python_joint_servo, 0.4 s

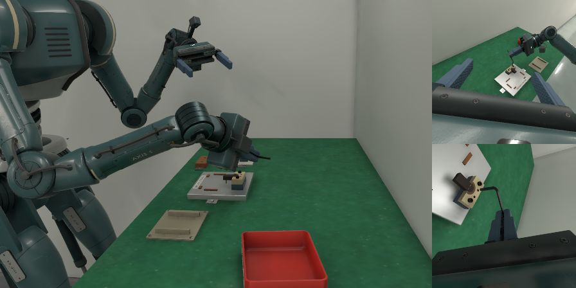R joints 24 12 -17 89 59 -64 45, 559 -48 97, 43 75 -50, 25 43 87, 3. L joints 9 28 13 135 -107 80 -25, 422 184 279, 60 -70 -38, -79 -61 -11, 110. Torso joints 416. Base. Camera 654 -930 336, -19 95 -23, 98 19 -4
right.servo_j([0.419, 0.202, -0.296, 1.561, 1.034, -1.118, 0.777])
right.gripper.move(0.003)
left.servo_j([0.157, 0.492, 0.230, 2.363, -1.871, 1.399, -0.437])
left.gripper.move(0.110)
torso.move(0.416)
base.move(0.000, 0.000, 0.000)

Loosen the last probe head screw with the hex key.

right.servo_j([0.270, 0.122, -0.297, 1.764, 0.637, -1.016, 1.121])
right.gripper.move(0.000)
